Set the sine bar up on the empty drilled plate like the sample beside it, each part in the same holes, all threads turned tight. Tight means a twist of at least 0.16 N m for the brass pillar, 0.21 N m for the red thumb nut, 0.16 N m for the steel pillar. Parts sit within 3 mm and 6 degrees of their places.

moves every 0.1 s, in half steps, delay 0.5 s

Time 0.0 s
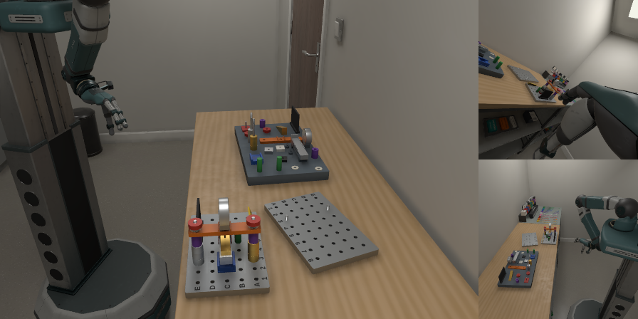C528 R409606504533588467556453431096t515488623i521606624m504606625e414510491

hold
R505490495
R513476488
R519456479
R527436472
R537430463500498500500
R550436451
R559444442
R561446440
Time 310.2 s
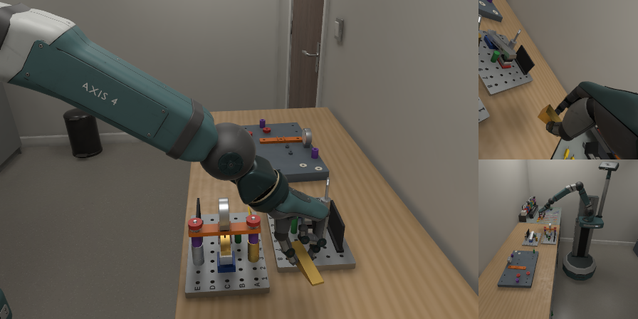C528 R523606368506599490595497530007t516531624i516560625m507545563e417512349

B554500501
B560500500
B564500500
B567500500
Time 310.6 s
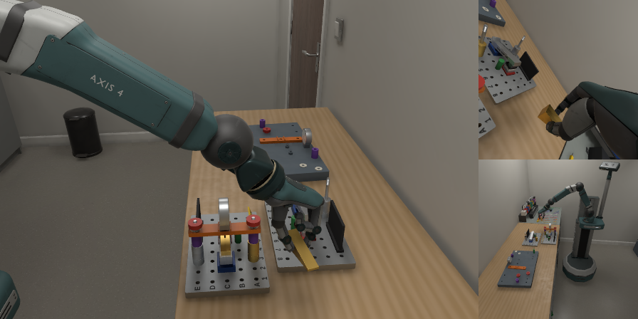C528 R523606377506599490595497530007t516531624i516560625m507545563e417512359

B570500501
B572500501
B573500501
B572500501
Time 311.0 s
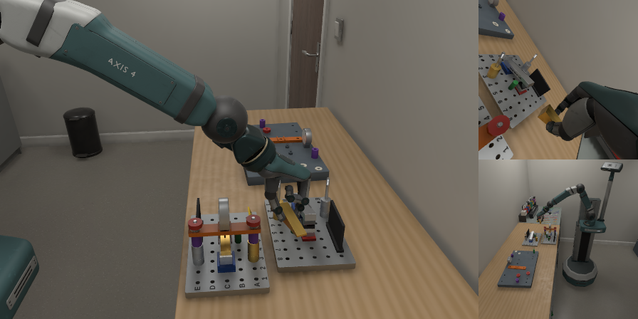C528 R521606400506599490595497530007t516531624i516560625m507545563e415512381

B571500501
B568500500
B565500500
B560500500
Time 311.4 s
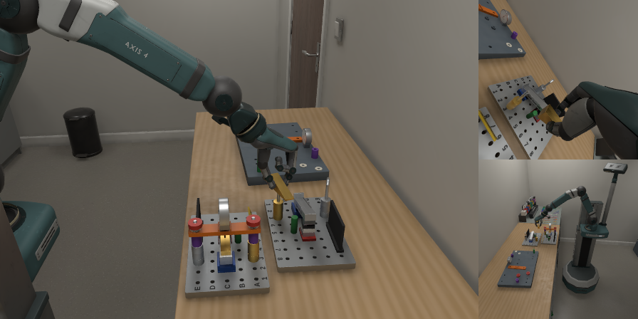C528 R519606429506599490595497530007t516531624i516560625m507545563e413512410

B555500501
B549500501
B543500500
B535500500
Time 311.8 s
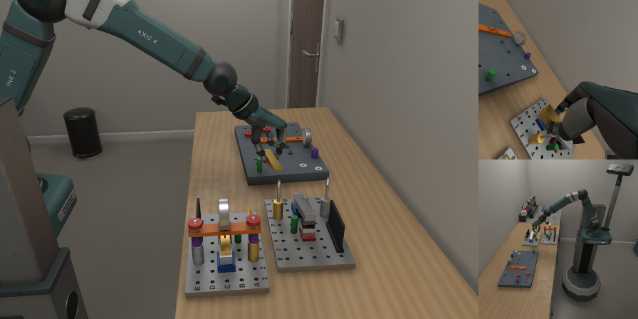C528 R517606460506599490595497530007t516531624i516560625m507545563e411512440

B527500500
B518500500
B509500500
hold
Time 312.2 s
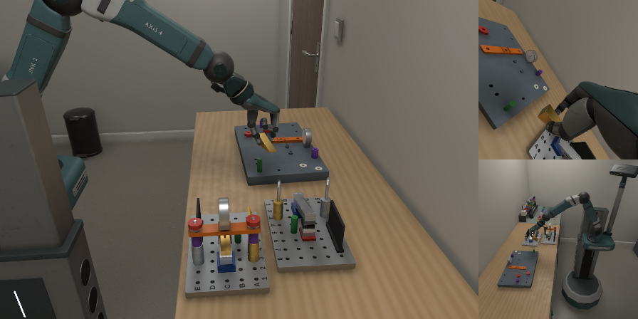C528 R515606484506599490595497531007t516531624i516560625m507545563e410512464

hold
hold
hold
R505502488
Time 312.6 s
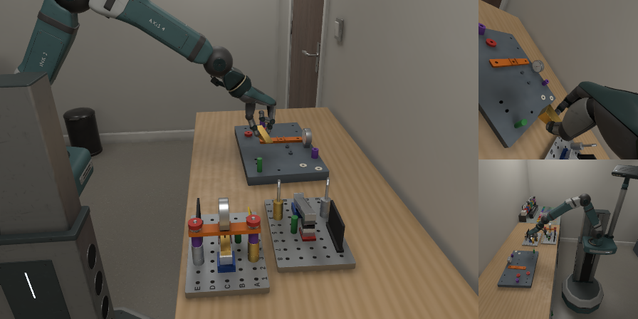C528 R515606496506599490595497531007t516531624i516560625m507545563e409512476

R512504471497502500500
R521510453496504498500
R529512438496506498500
R537516421493506498500
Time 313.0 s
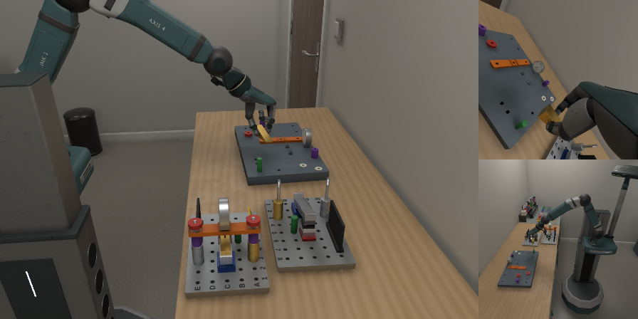C528 R515606496506599490595497531007t516531624i516560625m507545563e409512477

R541520410492506499500
R543520403490506498500
R543520403492506497500
R543522403492506497500
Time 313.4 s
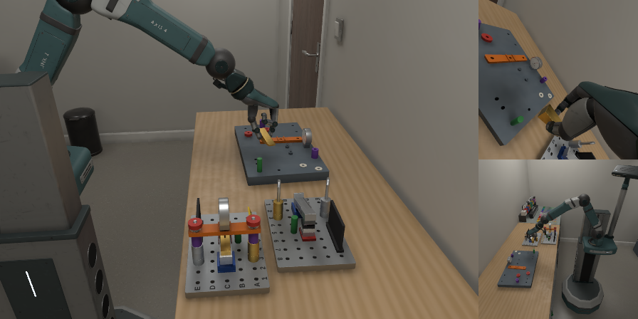C528 R517608491506599488596497529007t516531624i516560625m507545563e411513475

R541526407492506499500
R535532418493504498500
R528536434493504498500
R516538460
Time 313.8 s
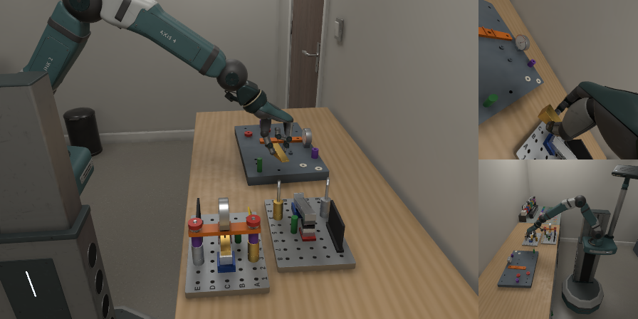C528 R525612473506598482597498525007t516531624i516560625m507545563e418517471

R506536482
R500526494
R499512498
R499504498
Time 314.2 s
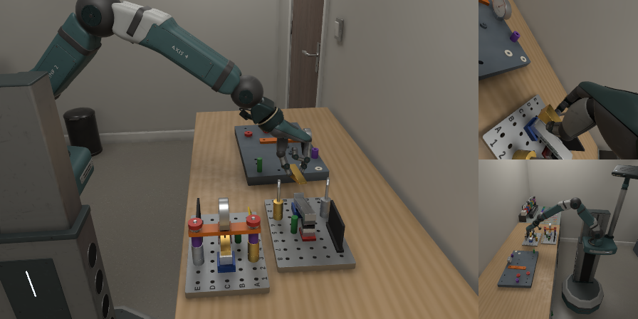C528 R534618454506597476598499521007t516531624i516560625m507545563e426524464

hold
hold
hold
hold
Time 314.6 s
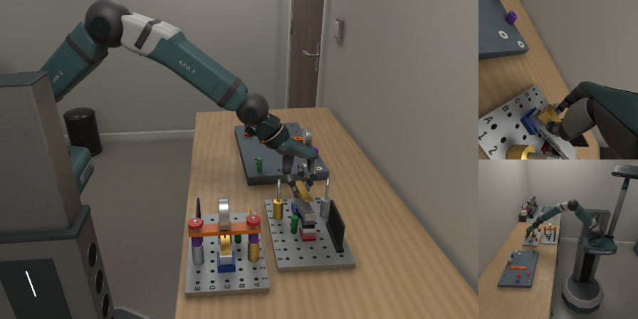C528 R536625449507597475598499520007t516531624i516560625m507545563e430529462

hold
hold
R498498501
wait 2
Rt500515495i502487496
hold
R500496500
R500486500
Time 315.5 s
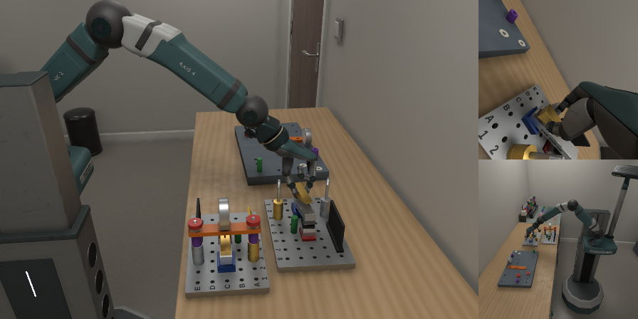C528 R536626449507597475598498520007t516531624i516560625m507545563e430529462

R500476506
R502470524499494498500
R508472546497490500500
R514482575497484500500
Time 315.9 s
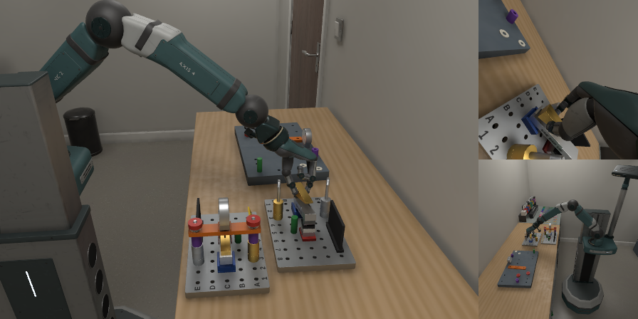C528 R536626449507597475598498520006t516531624i515561625m507545563e430529462

R517494593496480498500
R514502596496480498500
R512504585496482498500
R509504563499486498500
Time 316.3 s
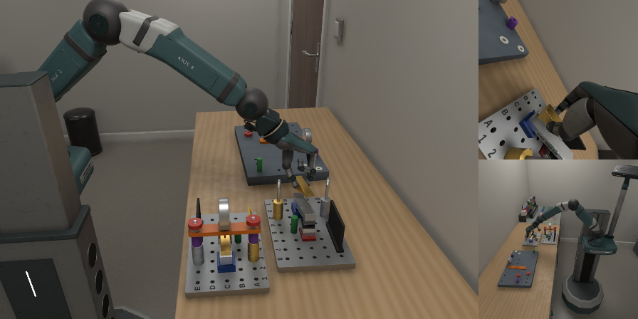C528 R537622452508596474597498523006t516532623i515561625m507545563e429527463

R507502544499492498500
R502500524500496500500
hold
hold
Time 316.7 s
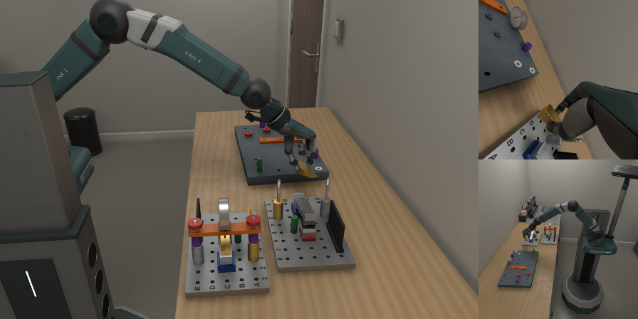C528 R540621470512596473593498536006t516532623i515561625m507545563e430528469

hold
B504500500
B516500498
B531500496
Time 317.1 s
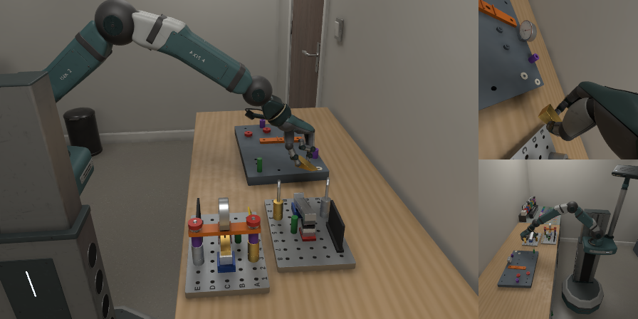C528 R541621478514595473591498541006t516532623i515561626m507545563e431529473

B545500495
B554500494
B556500493
B550500494
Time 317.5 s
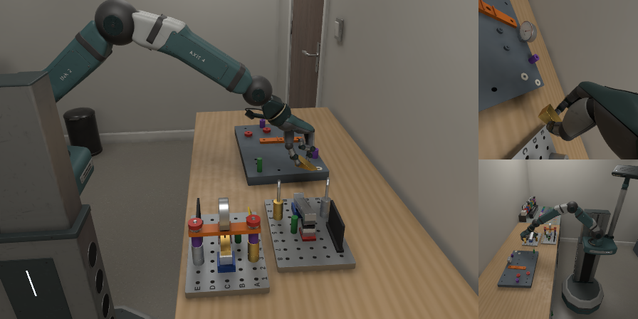C528 R541621478514595473591498541006t516532623i515561626m507545563e431529473

B539500495
B524500497
B509500496
B500500487
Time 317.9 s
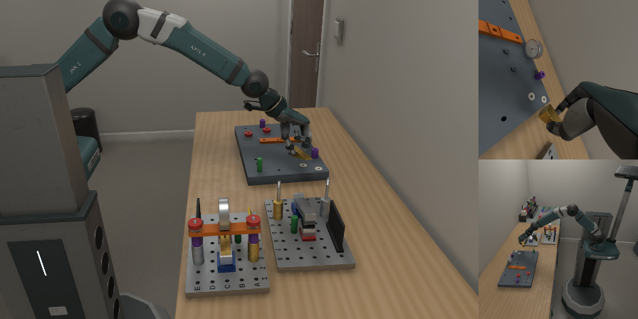C528 R540621496514595473592498540006t516532623i515561626m507545563e430529490

B498500470
R500498497 B500500453
Ri503485495 B500500441
B500500434
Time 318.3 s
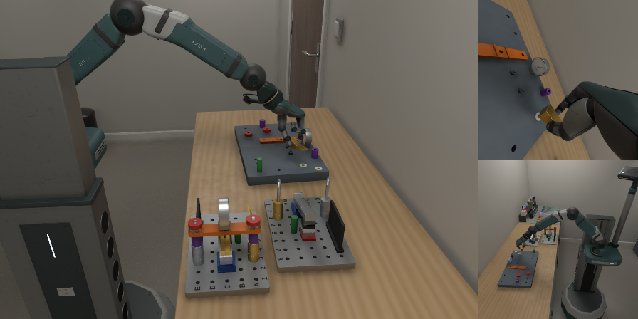C528 R540621508513595473592498538006t516532623i515561626m507545563e430529506

B500500433
B500500437
B500500447
B500500461
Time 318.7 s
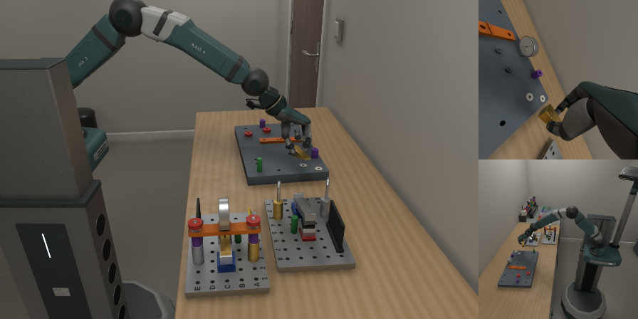C528 R541621490510595471596498529006t516532623i515561626m507545563e431529501

B500500478
R499498502
R501498503
hold
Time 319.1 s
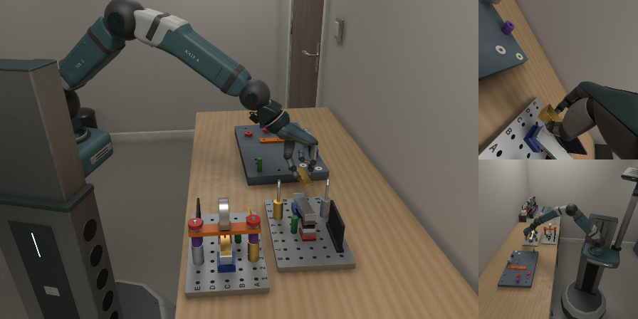C528 R538621457505595470599498510006t516532623i517561626m507545563e432529488

hold
R498498499
hold
hold
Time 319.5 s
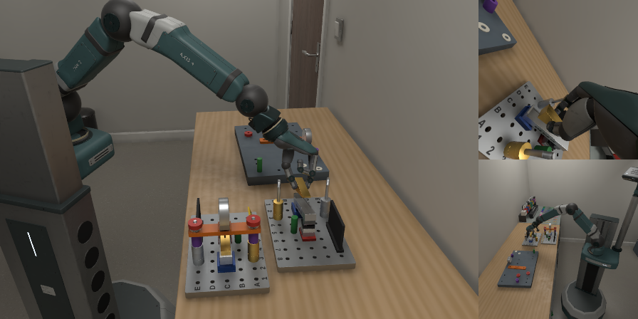C528 R536621447503595470600498504006t516532623i517561626m507545563e431529483

R501506503
R500514504
R499518506
R500516504
R500512504500498500500t502514496
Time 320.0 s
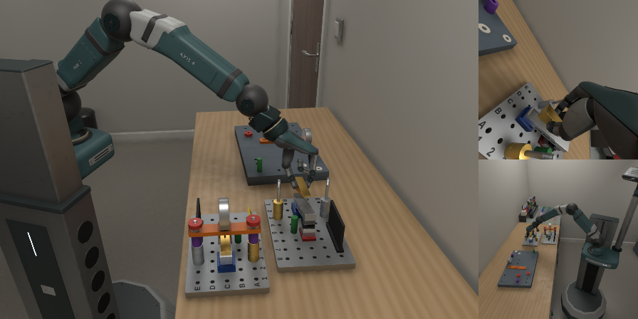C528 R536621448503595470600498505006t516532623i517561626m507545563e431529484

R501508503
R501504503
hold
hold
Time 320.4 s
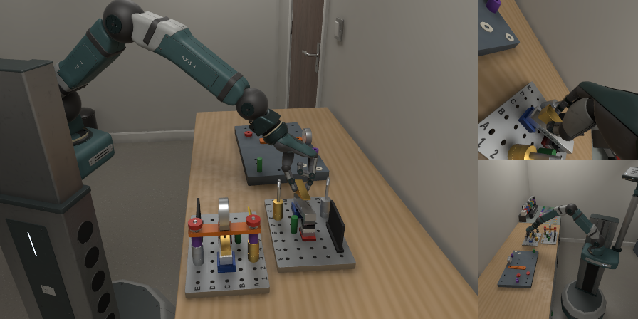C528 R536624449503595470600498505006t516532623i517561626m507545563e432530484

hold
hold
hold
R498500499
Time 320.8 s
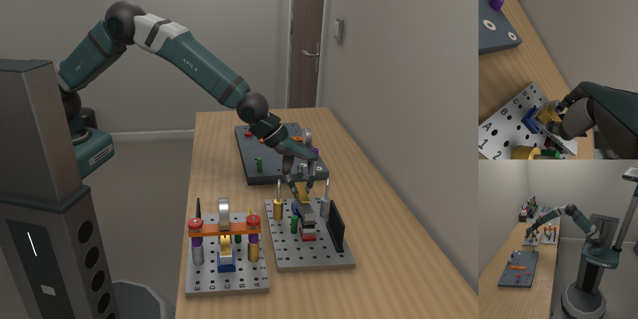C528 R536626449503595470600498506006t516532624i517561626m507545563e433531484

R498500499499502497500
hold
R501498498499500497500
hold
R498500499501502498500
hold
R500498500499500497500
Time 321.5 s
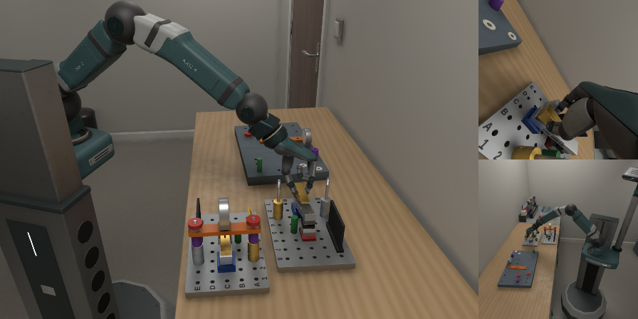C528 R536627449504595470600497505006t516532624i517561626m507545563e433531484

R500500500499500497500
hold
R498502499499500497500
R499504497
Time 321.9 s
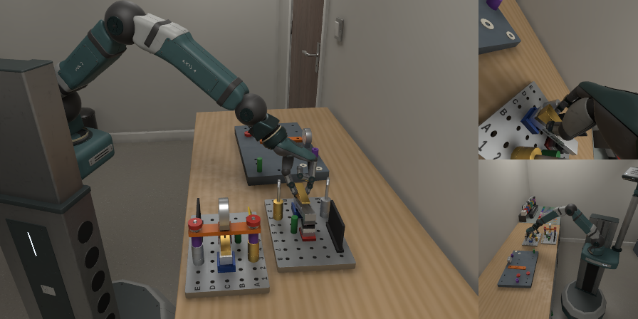C528 R536627449505595470600496504006t516532624i517561626m507545563e433531484

R500508500
R500510500
R500510500
R500506500
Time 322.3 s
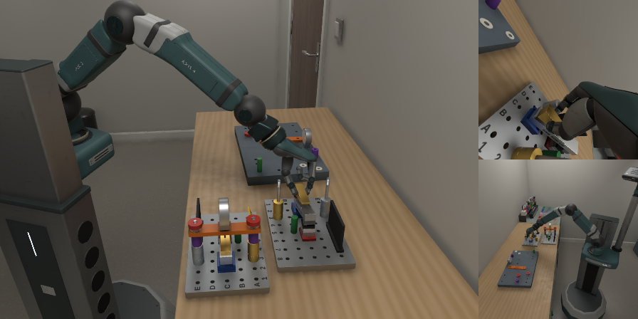C528 R536627449506595470600495504006t516532624i517561626m507545563e433531484

hold
hold
R498502499t501507498i501492498
Rt501500500i500499500
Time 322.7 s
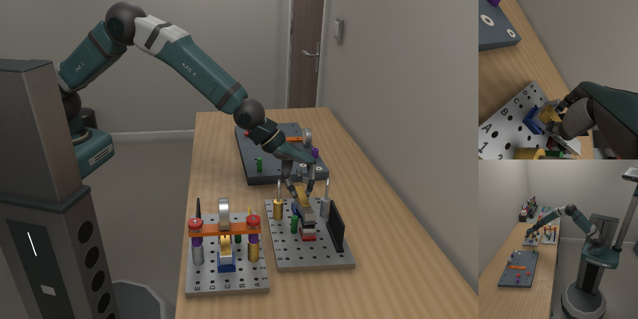C528 R536629449507595469600494504006t516532624i517561626m507545563e433531483

Rt500498500i500502500
Rt500496500i500504500
Rt500496500
R500500500t500498500i500503500
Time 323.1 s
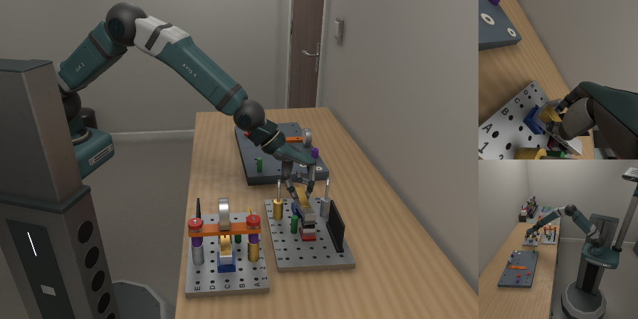C528 R536630449507595469600494504006t516531624i517561626m507545563e434532483

Rt499499500i499503499m500499505
Rm500500506
R500494500i499501500m500500506
R500484500t499499500m499500506
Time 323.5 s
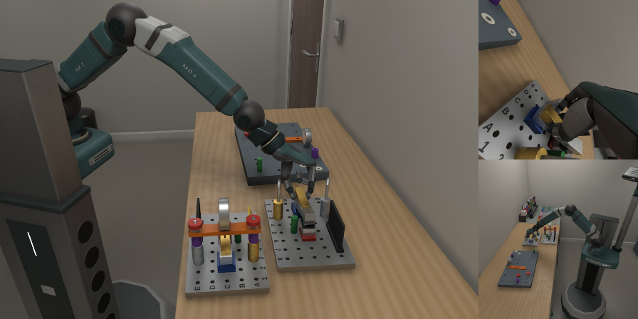C528 R536630449507595469600494504011t516528624i517564626m507545563e434532483

R502472505502502501500m499500502
R504464514504502500500m500500502
R507466524506502501500m500500502
R512476538509504500500
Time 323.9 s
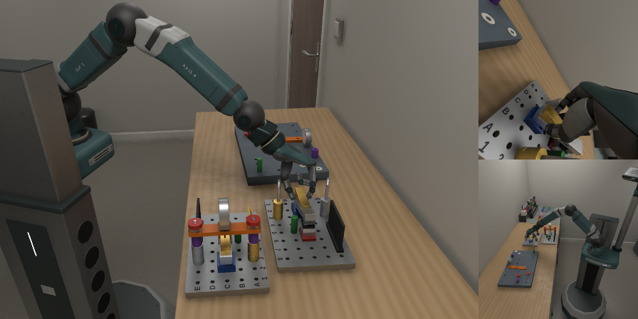C528 R536630449507595469600494504014t516527624i516568625m507544568e434532483

R517484550513504500500m500500502
R518490555513506500500
R517494557515506501500
R517498557515508501500
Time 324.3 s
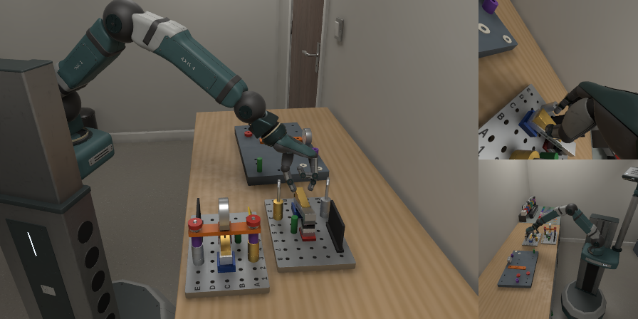C528 R537624450507596471600494503015t515526624i515568626m506544572e432530484

R518498555516508499500
R518498555514508499500
R516500556514508499500
R516500556514508499500
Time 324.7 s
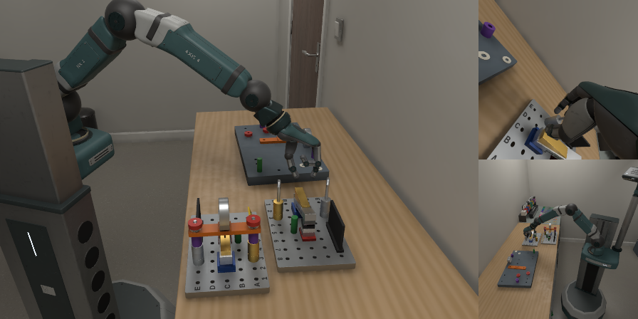C528 R540621461506598480600494499015t515526624i515568626m506544574e432529487

R517500554514510499500
R517500554516510499500
R517500554514510499500
R517500557514510499500
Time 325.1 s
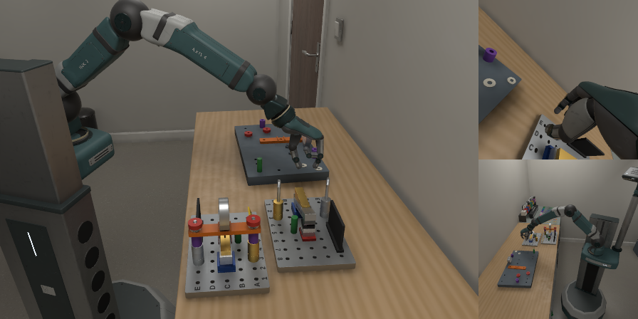C528 R544621473505599490600495492015t515526624i515568626m506544574e434530491

R516500556514510499500
R516500556515510497500
R517500554515510497500
R517500557515508497500
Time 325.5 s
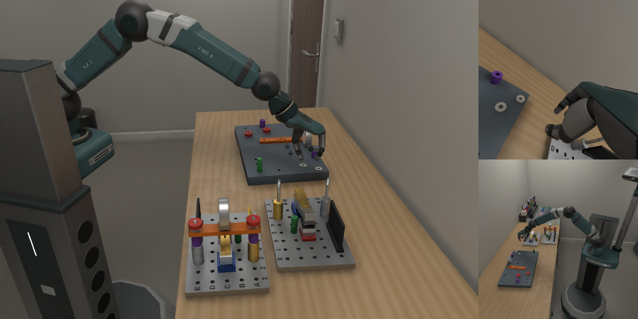C528 R547621484505600501599495485015t515526624i515568626m506544574e436531495

R517502557514508496500
R516502556514508496500
R516504556515508497500
R517506559515508497500
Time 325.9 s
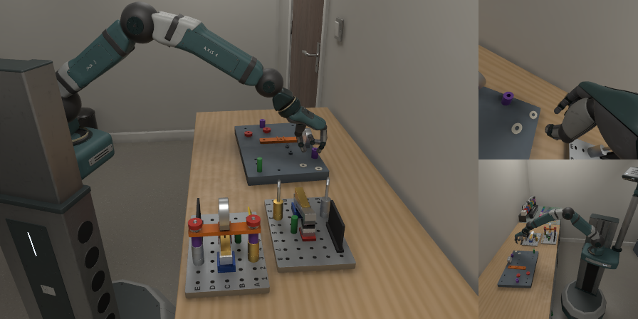C528 R551621496507599511597496477015t515526624i515568626m506544574e438533498

R516512556514508496500
R514518550512506495500
R510524537508504498500
R505532521505502498500
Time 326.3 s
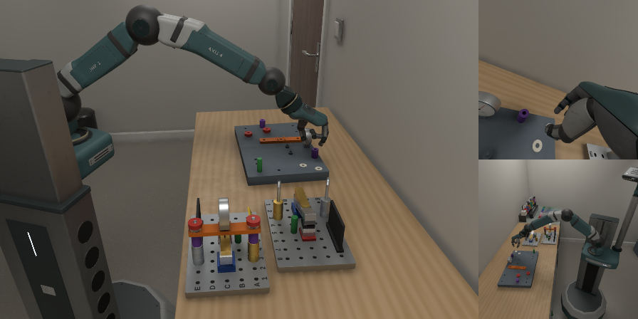C528 R554621508510597521596496471015t515526624i515568626m506544574e440535502

R501532507
R499520502
R499510502
R500504500
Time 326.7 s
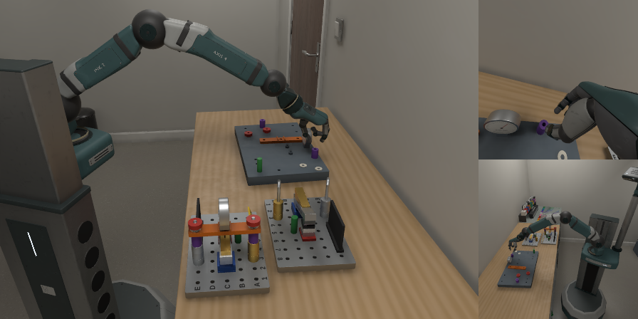C528 R558624519514595529594497466015t515526624i515568626m506544574e442538507

hold
hold
hold
R501512498t500498501i500502500
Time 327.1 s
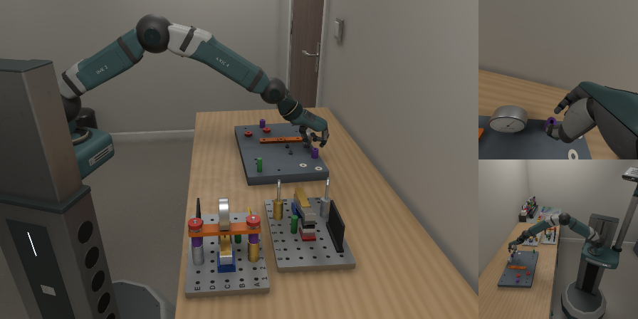C528 R558629521515594531594497465015t515526624i515568626m506544574e444541508

R502522496
R502526496
R501522498
hold
R500504500
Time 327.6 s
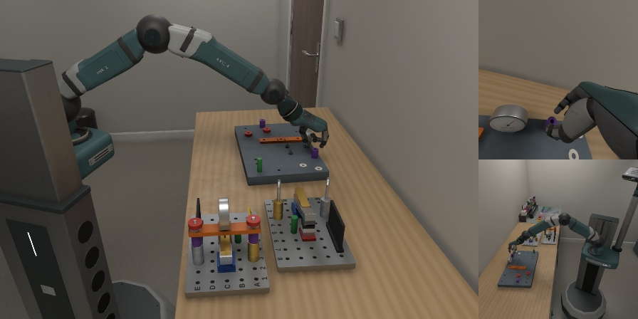C528 R558629521515594531594497465015t515526624i515568626m506544574e444541508

hold
hold
Rt500507500i500494500
hold
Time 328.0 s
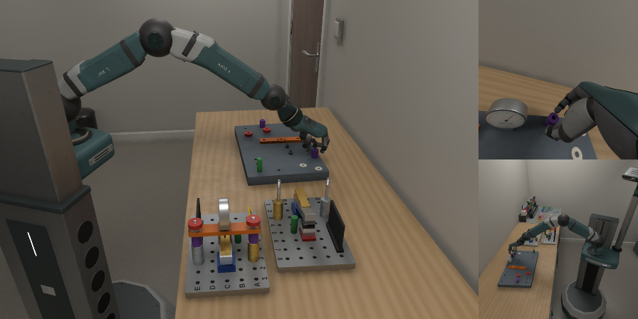C528 R558634521515594531594497465018t515524625i516570626m506544574e446544508

Rt500507500i500494500
Rt500506500i500494500
Rt500501499i500498499
Rt500505498i500494498m500500499
Rt501510497i502490497m500500497
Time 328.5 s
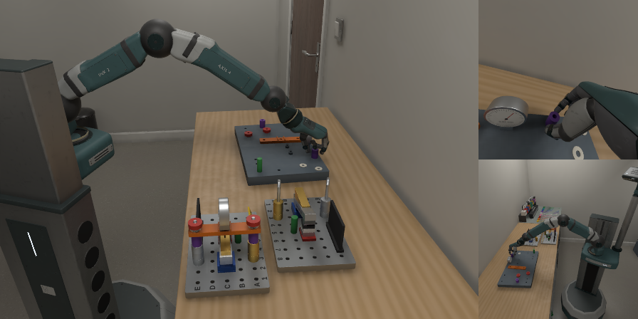C528 R558635521515594531594497465013t515527625i516567626m506544574e446544508

Rt501513496i502488496
R500494500m500500497
R500484500m500500497
R498472490500502500500m500500497
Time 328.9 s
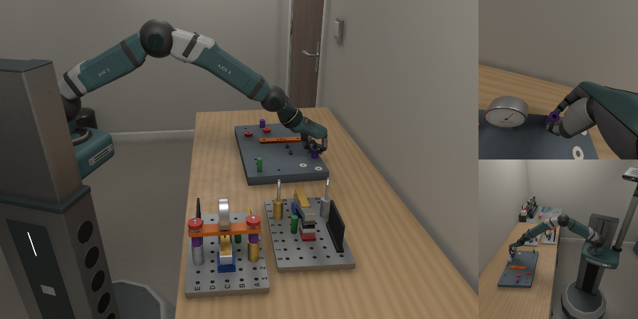C528 R558635521515594531594497465008t515530625i515563626m506544574e446544508

R497464476500504500500m500500497
R495460454500508500500
R494458434500510500500m500500497
R490458416499512502500
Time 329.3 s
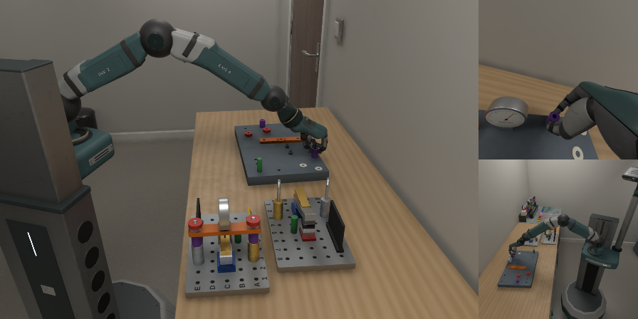C528 R558634521515594531594497465006t515532624i516562625m506544571e446544508

R491458407499514502500m500500497
R489460401500516500500
R490462400500516500500m500501498
R488462399499516502500
